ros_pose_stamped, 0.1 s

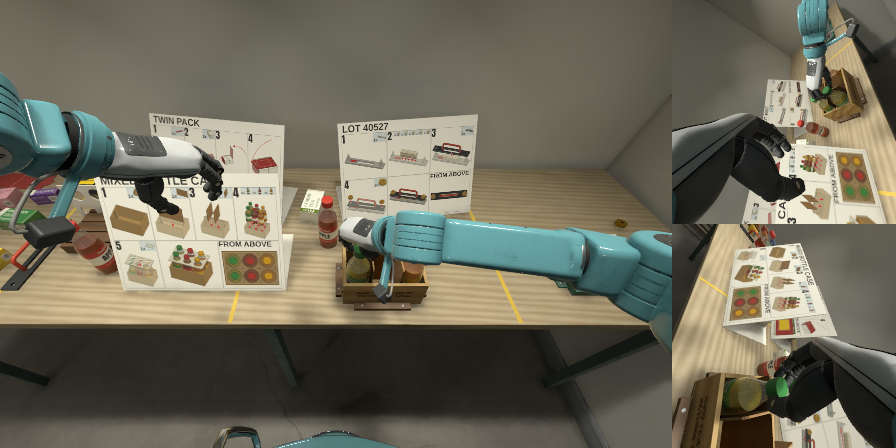R 466 -53 180, 30 -15 -94, 65 76 9, 24, tips 15 26 124, 24 66 126, 6 65 125. L 417 216 370, 30 16 -94, -61 79 -6, 42, tips 15 -18 124, 24 -75 125, 7 -76 125. Base. Head 0 48. Camera 111 0 649, 67 0 -74, 0 -100 0
right_pose: {position: {x: 0.4664, y: -0.0530, z: 0.1795}, orientation: {x: 0.348, y: 0.922, z: -0.018, w: 0.170}}
right_gripper: {position: 0.0241}
right_thumb: {thumb_x: 0.0147, thumb_y: 0.0263, thumb_z: 0.1242}
right_index: {index_x: 0.0240, index_y: 0.0662, index_z: 0.1261}
right_middle: {middle_x: 0.0061, middle_y: 0.0646, middle_z: 0.1254}
left_pose: {position: {x: 0.4175, y: 0.2164, z: 0.3699}, orientation: {x: -0.321, y: 0.931, z: 0.027, w: 0.171}}
left_gripper: {position: 0.0419}
left_thumb: {thumb_x: 0.0151, thumb_y: -0.0183, thumb_z: 0.1245}
left_index: {index_x: 0.0235, index_y: -0.0749, index_z: 0.1250}
left_middle: {middle_x: 0.0065, middle_y: -0.0755, middle_z: 0.1254}
base: {forward: 0.0000, left: 0.0000, turn_left: 0.000}
head: {pan: -0.001, tilt: 0.832}

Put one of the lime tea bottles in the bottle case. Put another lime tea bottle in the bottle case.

right_pose: {position: {x: 0.4662, y: -0.0532, z: 0.1793}, orientation: {x: 0.348, y: 0.922, z: -0.018, w: 0.170}}
right_gripper: {position: 0.0264}
right_thumb: {thumb_x: 0.0146, thumb_y: 0.0260, thumb_z: 0.1240}
right_index: {index_x: 0.0240, index_y: 0.0682, index_z: 0.1261}
right_middle: {middle_x: 0.0061, middle_y: 0.0666, middle_z: 0.1254}
left_pose: {position: {x: 0.4174, y: 0.2164, z: 0.3699}, orientation: {x: -0.321, y: 0.931, z: 0.027, w: 0.171}}
left_gripper: {position: 0.0422}
left_thumb: {thumb_x: 0.0152, thumb_y: -0.0182, thumb_z: 0.1245}
left_index: {index_x: 0.0235, index_y: -0.0750, index_z: 0.1251}
left_middle: {middle_x: 0.0065, middle_y: -0.0757, middle_z: 0.1248}
base: {forward: 0.0002, left: 0.0002, turn_left: 0.000}
head: {pan: -0.002, tilt: 0.832}
